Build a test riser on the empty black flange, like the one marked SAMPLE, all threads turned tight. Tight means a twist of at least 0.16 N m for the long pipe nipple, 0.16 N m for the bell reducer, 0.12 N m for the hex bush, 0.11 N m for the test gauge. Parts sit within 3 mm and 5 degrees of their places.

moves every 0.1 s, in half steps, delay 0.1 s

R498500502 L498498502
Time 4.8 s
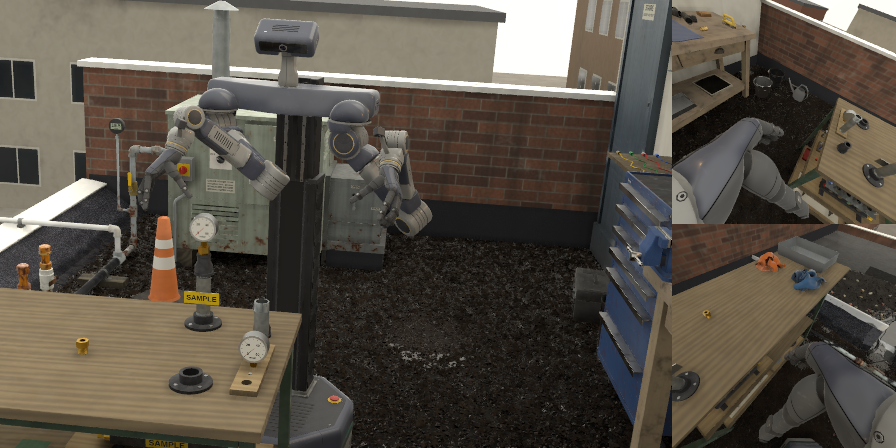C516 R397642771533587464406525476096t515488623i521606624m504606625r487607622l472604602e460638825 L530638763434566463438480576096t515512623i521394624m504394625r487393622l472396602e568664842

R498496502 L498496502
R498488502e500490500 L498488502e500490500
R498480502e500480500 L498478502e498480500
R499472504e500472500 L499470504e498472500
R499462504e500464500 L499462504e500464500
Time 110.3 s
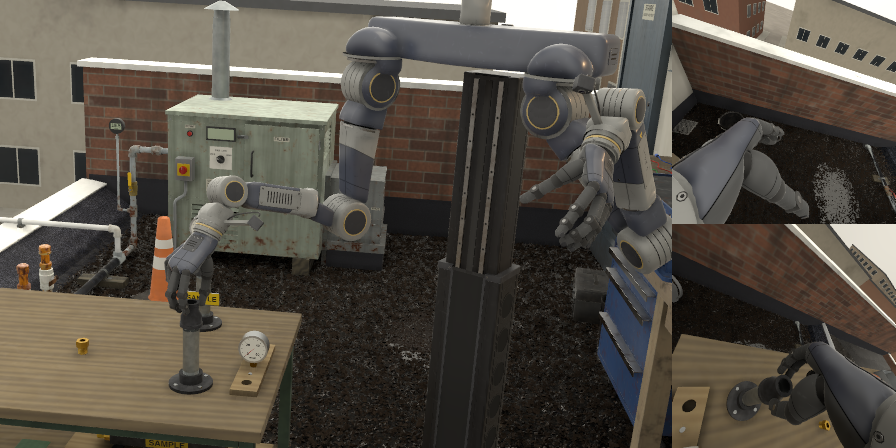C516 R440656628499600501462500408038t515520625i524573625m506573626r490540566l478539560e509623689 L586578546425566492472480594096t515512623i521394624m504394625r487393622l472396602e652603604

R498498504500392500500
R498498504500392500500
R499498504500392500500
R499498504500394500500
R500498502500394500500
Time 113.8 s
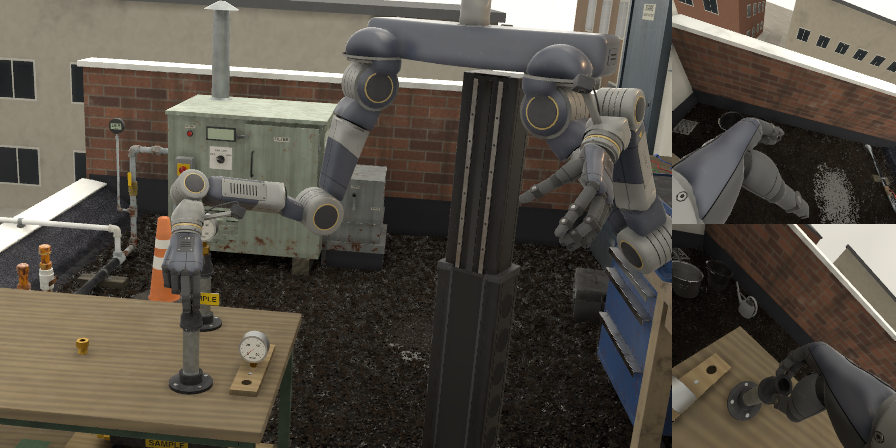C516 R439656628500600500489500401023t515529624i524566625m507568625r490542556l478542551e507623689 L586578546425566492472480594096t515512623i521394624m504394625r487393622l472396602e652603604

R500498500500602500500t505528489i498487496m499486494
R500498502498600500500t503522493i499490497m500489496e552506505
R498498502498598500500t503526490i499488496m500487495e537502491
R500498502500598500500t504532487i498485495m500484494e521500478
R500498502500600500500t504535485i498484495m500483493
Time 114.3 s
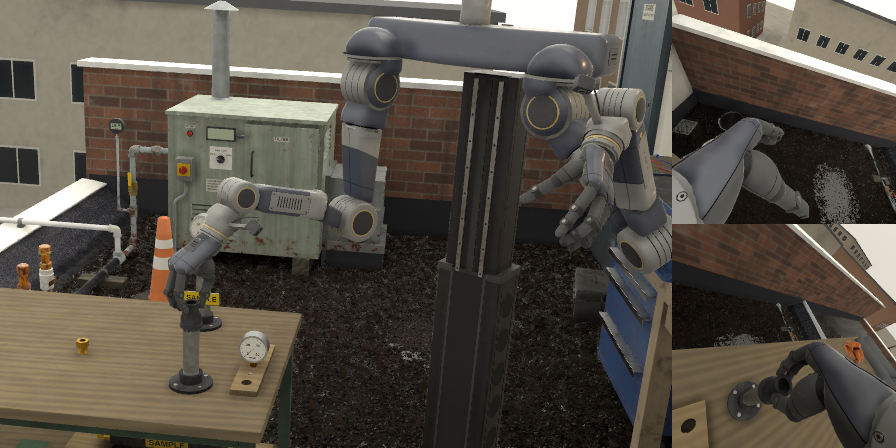C516 R439656628500600500413500451024t516528624i524567625m506567625r490543556l478542551e520625689 L586578546425566492472480594096t515512623i521394624m504394625r487393622l472396602e652603604

R500498502500604500500
R499498504500606500500t504532486m499484493e478486435
R499498504500606500500t504534485m499482492
R499498504500608500500t503530488i498486496m499485494
R499498506500608500500t502524492i498489497m500488496
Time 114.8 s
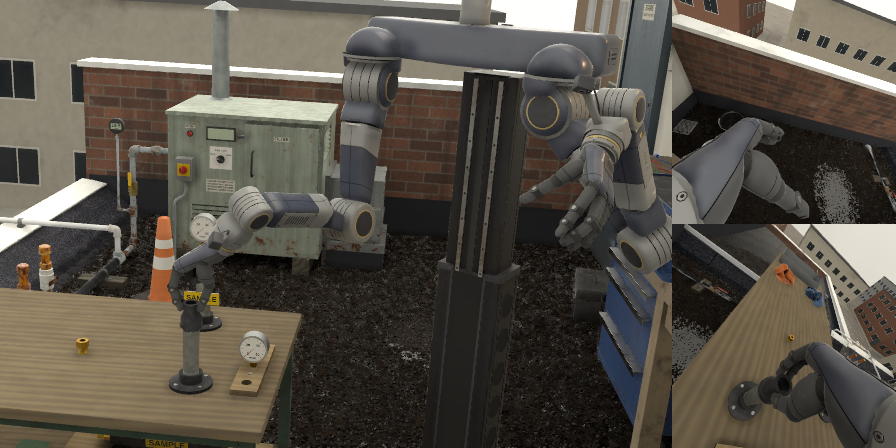C516 R439656627500600499411500545023t516529624i524567625m506567625r490543556l478542551e514620672 L586578545425566492472480594096t515512623i521394624m504394625r487393622l472396602e652603604

R499498506500606500500
R499498506500600498500t504525491m499487495
R501498506500580498500t508528489i497488496m499486494
R501498506500554500500t511531487i497487495m499484493
R503496506500526500500t512532487i497486495
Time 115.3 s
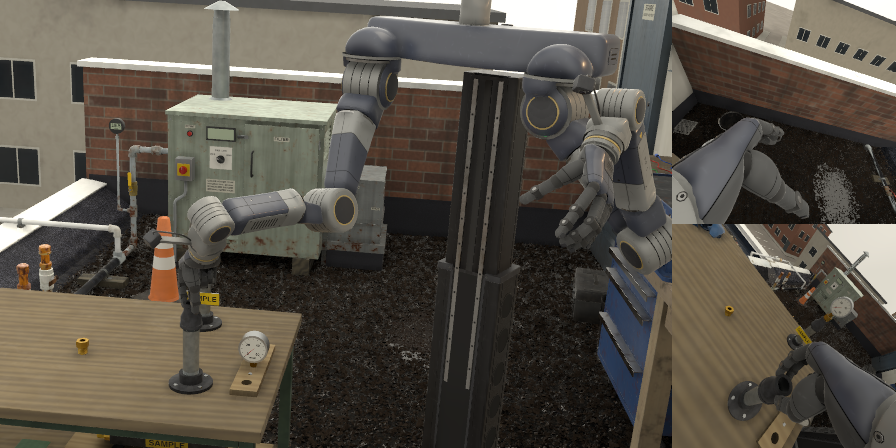C516 R439656627499600500476500597022t509529623i524565625m506567625r490543556l478542551e504608653 L586578545425566492472480594096t515512623i521394624m504394625r487393622l472396602e652604604

R503496506t513533486i497486495m499484493
Rt514534486m499483493
hold
Rt510523493i498491497m500489496
Rt502506498i499498499m500498499
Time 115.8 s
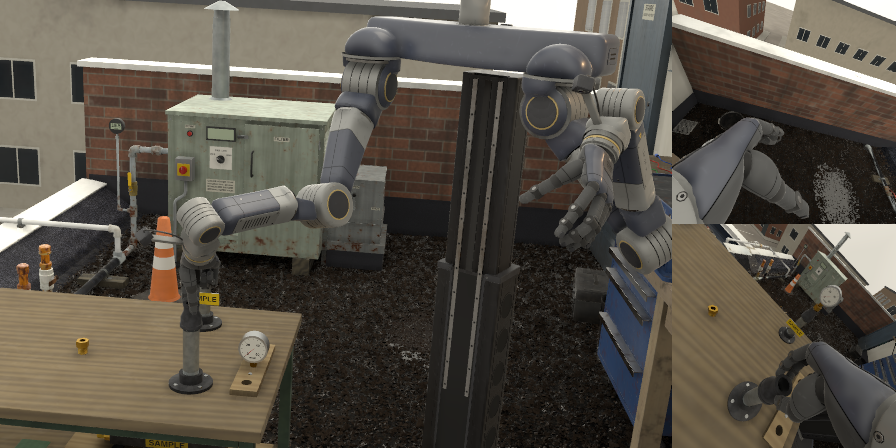C516 R439656627499600500482499598022t510529624i525565624m505566625r490543556l478542551e503608652 L586578545425566492472480594096t515512623i521394624m504394625r487393622l472396602e652604604

Rt499499500i500501500m500501500
R501498506498500500500t499498500i500502500m500503500
Rt500498500i500503500m500504500
R501500504500498500500t500495499i500505500m500506500r500499501l500500501
R500500502500492500500t503489500i499510501m501509501r500498504
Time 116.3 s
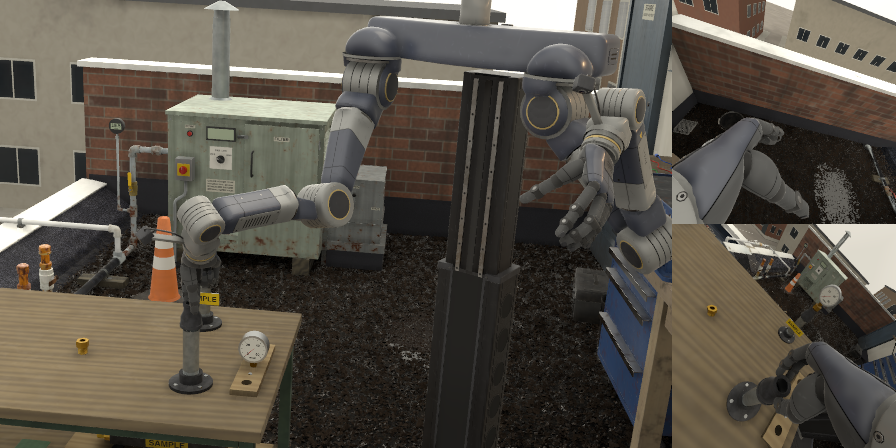C516 R439655628500600500483500598030t509525624i525569625m505570625r490543556l478542551e503608653 L587578546425566492472480594096t515512623i521394624m504394625r487393622l472396602e652604604

R500498502500472500500t505490500i499507500m501506500r500499503l501498505
R500496502500458500500t504495500i499504500r500498506l500499503
R500496502500456500500t503499500m500501500r500499504l501498505
R502490502500460500500r500500504l500499504
R501474504500468500500t501501501i500501501r500500503l501499504
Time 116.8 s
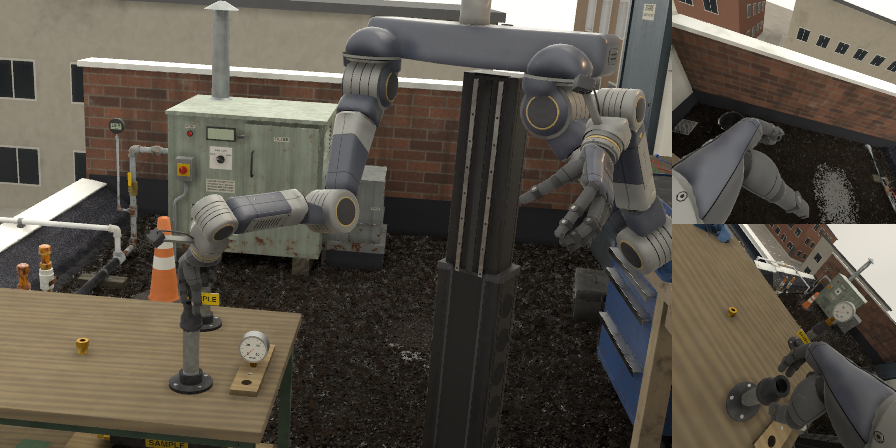C516 R439655628500600500454500589046t514515624i524576625m506577625r490541562l478539557e508614659 L586578546425566492472480594096t515512623i521394624m504394625r487393622l472396602e652604604

R498458504500472500500
R489452507500470500500r500500502
R476460513500466500500r500500501
R457484523498466500500
R442506529500466500500
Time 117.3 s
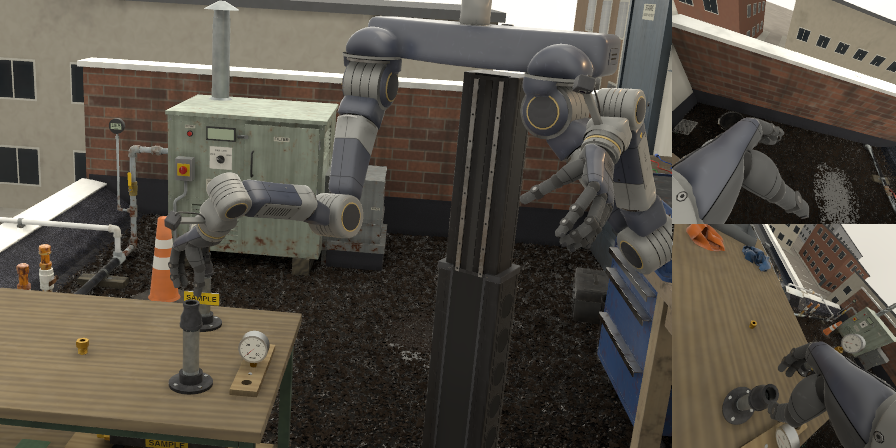C516 R436645629500600500430500571046t515516625i524578626m506577625r490541566l479539560e508616664 L587578545425566492472480594096t515512623i521394624m504394625r487393622l472396602e652604604

R435516532500464502500
R433518534500464502500
R433520534500464500500
R433520532500464500500
R435520532498464502500
